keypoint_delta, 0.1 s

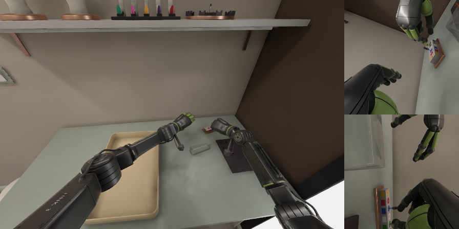R 273 549 555, 23 68 69, -83 -23 50, 6, tips 15 31 124, 16 62 125, 6 44 74, -10 40 66, -22 39 59. L 85 534 570, 13 71 69, -80 49 -35, 96, tips 15 12 123, 21 -106 124, 4 -106 125, -13 -107 122, -28 -104 102. Base. Head -8 38. Camera 610, 0 62 78, 100 0 0

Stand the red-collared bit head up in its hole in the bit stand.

R519480493489531464487527476t500500500i500501500m500500500r500500500l500500499 L500500500m500500500
